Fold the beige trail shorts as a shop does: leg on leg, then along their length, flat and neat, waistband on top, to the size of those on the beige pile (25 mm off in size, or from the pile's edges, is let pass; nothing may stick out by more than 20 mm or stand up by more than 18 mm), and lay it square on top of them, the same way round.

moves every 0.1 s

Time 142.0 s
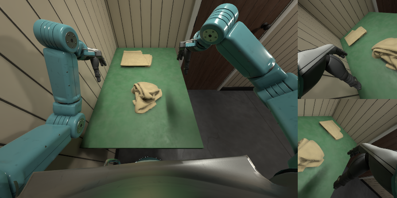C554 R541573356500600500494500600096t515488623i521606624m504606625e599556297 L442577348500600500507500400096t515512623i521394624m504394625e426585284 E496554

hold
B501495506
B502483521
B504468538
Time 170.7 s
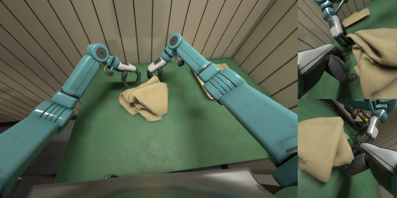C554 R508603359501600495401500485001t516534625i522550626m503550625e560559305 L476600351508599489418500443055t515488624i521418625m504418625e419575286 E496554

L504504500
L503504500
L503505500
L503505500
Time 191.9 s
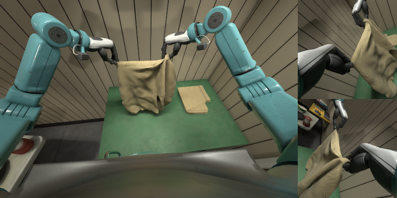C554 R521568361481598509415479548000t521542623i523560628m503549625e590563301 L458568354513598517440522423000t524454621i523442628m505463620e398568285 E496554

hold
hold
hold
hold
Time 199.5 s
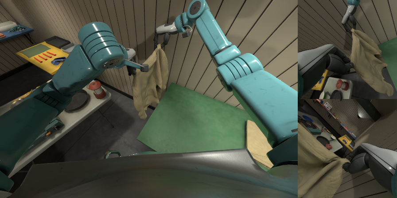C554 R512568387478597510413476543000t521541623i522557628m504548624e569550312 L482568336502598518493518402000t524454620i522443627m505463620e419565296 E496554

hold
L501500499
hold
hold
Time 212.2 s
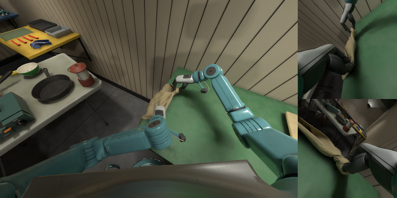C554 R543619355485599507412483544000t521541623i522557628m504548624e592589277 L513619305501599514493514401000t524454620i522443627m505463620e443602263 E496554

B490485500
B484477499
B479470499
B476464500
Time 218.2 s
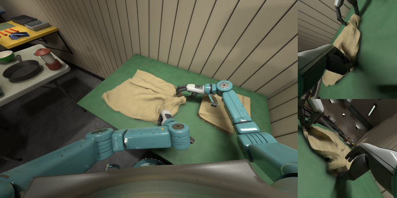C554 R553626349456589516418454532050t515514624i521579625m504579625e595594266 L516630305470595511494509401000t524454620i522443627m505463620e456595270 E496554

R505490500498503495500
R506489500497504494500
R508487500497505495500
R509484499498505495500
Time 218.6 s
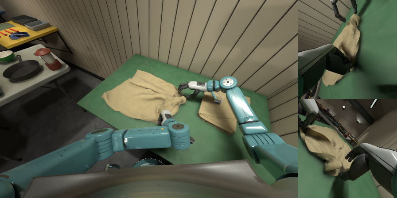C554 R556621349465592515416462540050t515514624i521579625m504579625e598592265 L516630305470595511494509401000t524454620i522443627m505463620e456595270 E496554

R511482499498505495500
R512481498497505495500
R513479498497504494500
R515477498498504494500
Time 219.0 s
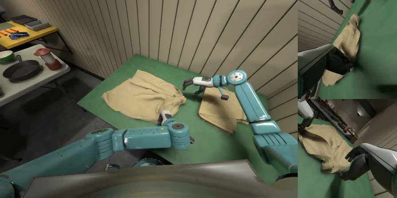C554 R562613348474596514416471546050t515514624i521579625m504579625e604589264 L516630305470595511494509401000t524454620i522443627m505463620e456595270 E496554

R516477498498504495500
R510485498498503497500
hold
R500500500
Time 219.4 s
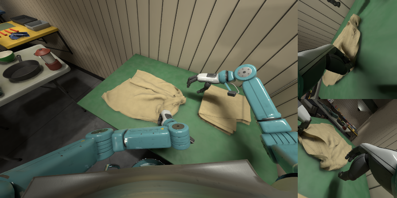C554 R566608347478597513417475550050t515514624i521579625m504579625e608585264 L516630305470595511494509401000t524454620i522443627m505463620e456595270 E496554

hold
R499500500500499500500t500503500i500497500m500497500
R491500503500494498500i500498500m500499500
R482501505499489496500t501513498i500492499m500496499
R479502507499486495500t500503500i500497500m500497500
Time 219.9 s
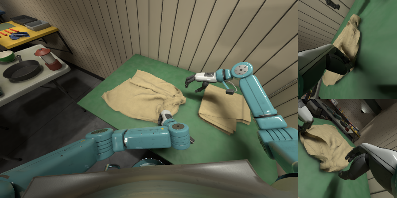C554 R562608348480597510413477543044t515518624i521576625m504577625e606585269 L516630305470595511494509401000t524454620i522443627m505463620e456595270 E496554

R480503506499486495500t501509499i500493499m500496499
R481504505499486495500t499497501i500501500m500499500
R482505504499486495500m500499501
R484506504500486495500m500500501
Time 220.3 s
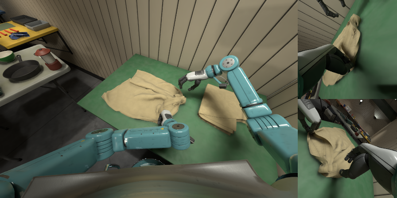C554 R554610350485599505404485524037t515522624i521573625m504575625e600582279 L516630305470595511494509401000t524454620i522443627m505463620e456595270 E496554

R485506504500486495500
R486507503499486495500t500499500
R488508502499486495500
R490509501499486495500
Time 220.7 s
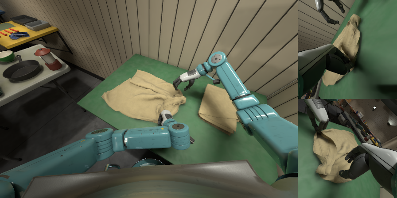C554 R548613352492600502400492503040t515520624i521574625m504574625e593579286 L516630305470595511494509401000t524454620i522443627m505463620e456595270 E496554

R491509501499486495500
R492509501499486495500
R494509500499487496500
R495511499500492497500
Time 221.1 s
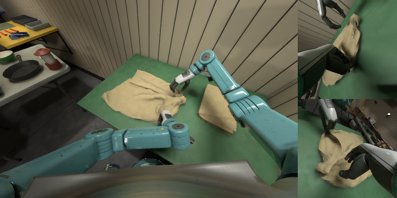C554 R545617352499600499401499483040t515520624i521574625m504574625e587576292 L516630305470595511494509401000t524454620i522443627m505463620e456595270 E496554

R497513499
R498516498
R498516498
R499510499
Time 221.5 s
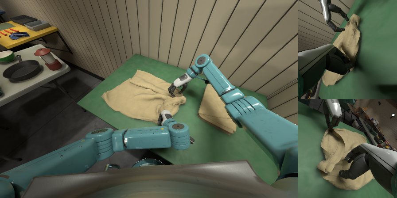C554 R544623351500600500402500481040t515520624i521574625m504574625e585578292 L516630305470595511494509401000t524454620i522443627m505463620e456595270 E496554

hold
hold
hold
R500502500
R500504500
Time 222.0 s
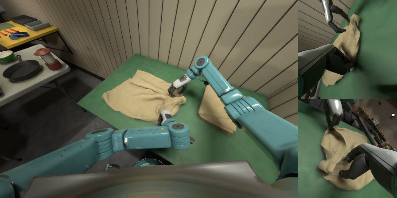C554 R544624351500600500402500481040t515520624i521574625m504574625e585578292 L516630305470595511494509401000t524454620i522443627m505463620e456595270 E496554

R500506500
R499506500
R499506500
R500505500
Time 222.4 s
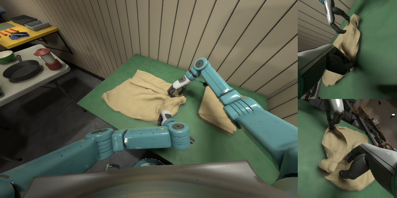C554 R544627351500600500402500481040t515520624i521574625m504574625e584579292 L516630305470595511494509401000t524454620i522443627m505463620e456595270 E496554

R500506500
R500506500
R500506500
R500505500
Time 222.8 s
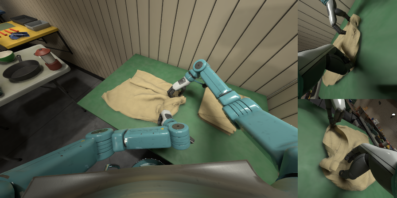C554 R544629351500600500402500481040t515520624i521574625m504574625e584579292 L516630305470595511494509401000t524454620i522443627m505463620e456595270 E496554

R500506500
hold
R500502500
Ri500500501
hold
Rt500501500m500499500
Rt500504500i500494500m500495500
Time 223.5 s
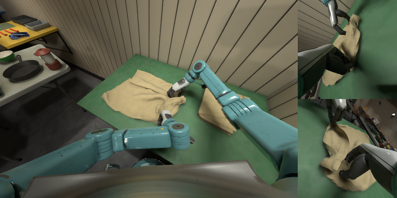C554 R544631351500600500402500481040t515520624i521575626m504574625e583580292 L516630305470595511494509401000t524454620i522443627m505463620e456595270 E496554

hold
Rt500504500i500493499m500495500
Rt500504500i500493500m500495500
Rm500495500
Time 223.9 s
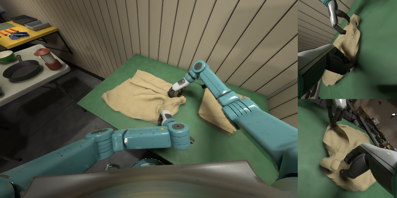C554 R544631351500600500402500481029t515524624i521568625m504568625e583580292 L516630305470595511494509401000t524454620i522443627m505463620e456595270 E496554

Rt500504500i500495500m500495500
Rt500504500i500493500m500495500
Rt500504500i500493499m500495500
Rt500504500i500493500m500495500
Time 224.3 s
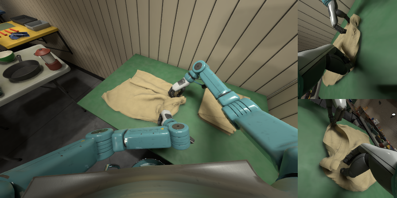C554 R544631351500600500402500481019t515527624i521562626m504562626e583580292 L516630305470595511494509401000t524454620i522443627m505463620e456595270 E496554

Rt500505500i500493499m500495500
Rt500505500i500494500m500494500
Rt500505500i500494500m500494500
Rt500505500i500495500m500494500
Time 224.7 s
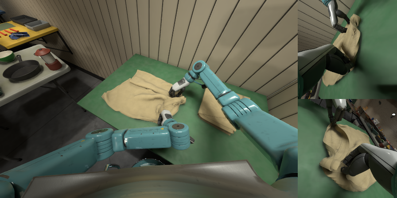C554 R544631351500600500402500481008t515532625i521554626m504556626e583580292 L516630305470595511494509401000t524454620i522443627m505463620e456595270 E496554

Rt500505500i500494499m500494499
Rt500506500i500494499m500494500
Rt500506500i500495499m500494500
Rt500507500m500495500
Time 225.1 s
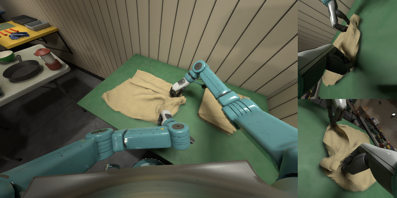C554 R544631351500600500402500481000t515535625i521550626m504550626e583580292 L516630305470595511494509401000t524454620i522443627m505463620e456595270 E496554

Rt500506499m500498499
Rt502519493i499487495m501494496
Rt504531487i497480491m501489494
Rt505536482i496476487m501487493
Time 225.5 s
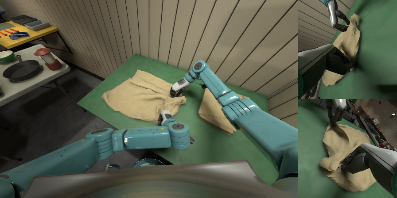C554 R544631351500600500402500481000t515537625i523549625m504548625e583580292 L516630305470595511494509401000t524454620i522443627m505463620e456595270 E496554

Ri495478488
hold
Ri496477488
Rt505535483
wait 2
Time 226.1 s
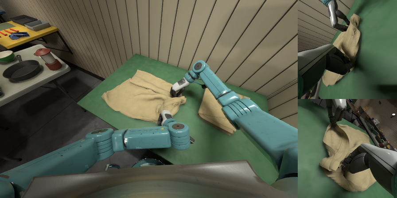C554 R544631351500600500402500481000t515538625i522549625m505548626e583580292 L516630305470595511494509401000t524454620i522443627m505463620e456595270 E496554

R502496501500502500500
R504491503500504500500
R505488503500505500500
R504488503500506500500
